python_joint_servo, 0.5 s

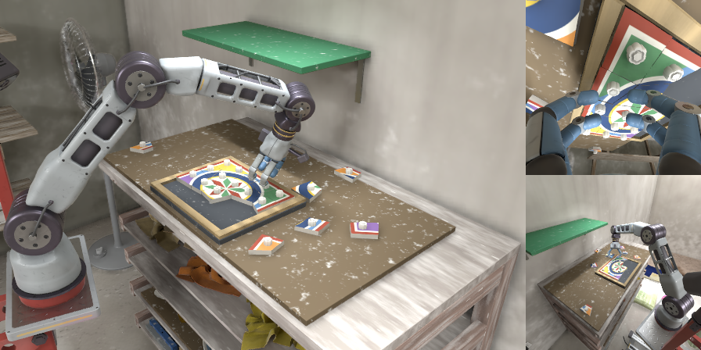R joints 9 35 74 14 89 128, 893 -28 72, -25 28 -93, -75 -66 1, 35, tips 18 -25 130, 18 26 131, -18 25 130, -18 -25 130. Torso joints 255. Base. Camera 405 -1126 712, 36 81 -47, 91 -41 0
arm.servo_j([0.152, 0.615, 1.289, 0.239, 1.547, 2.227])
arm.gripper.move(0.035)
arm.move_thumb(0.018, -0.025, 0.130)
arm.move_index(0.018, 0.026, 0.131)
arm.move_middle(-0.018, 0.025, 0.130)
arm.move_ring(-0.018, -0.025, 0.130)
torso.move(0.255)
base.move(0.000, 0.000, 0.000)

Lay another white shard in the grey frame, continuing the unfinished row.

arm.servo_j([0.199, 0.814, 0.948, 0.356, 1.525, 2.755])
arm.move_index(0.018, 0.025, 0.131)
arm.move_ring(-0.018, -0.024, 0.131)
